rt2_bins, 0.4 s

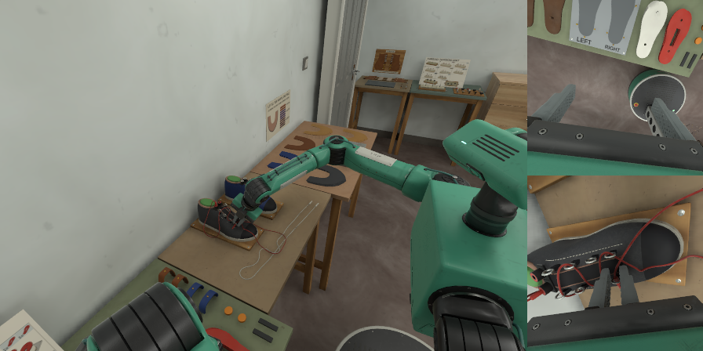R 748 -88 81, 47 -2 -88, -88 9 -47, 14. L 456 533 367, 0 0 -100, 0 -100 0, 110. Base. Camera 314 599 817, 35 -76 -54, -91 -41 -2

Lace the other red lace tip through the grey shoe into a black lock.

0 122 133 138 126 128 130 224 128 128 128 128 128 128 0 128 128 128
